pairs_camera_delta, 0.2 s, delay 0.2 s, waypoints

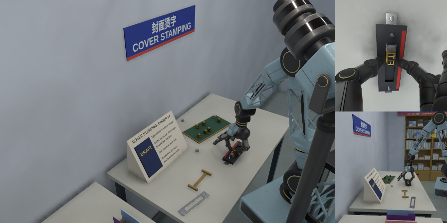R 377 213 1568, -5 82 57, -78 -38 49, 29, tips 0 -28 175, 30 111 167, 0 24 178, -30 115 165. Base. Camera 1067, -2 -85 -53

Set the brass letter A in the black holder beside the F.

position x=-2 y=-39 z=-9 grip=-1 thumb thumb_x=+0 thumb_y=+1 thumb_z=+0 index index_x=+0 index_y=+13 index_z=-10 middle middle_x=+0 middle_y=+1 middle_z=-1 ring ring_x=+0 ring_y=+7 ring_z=-6 | base forward=+0 left=+0 turn_left=+0.0
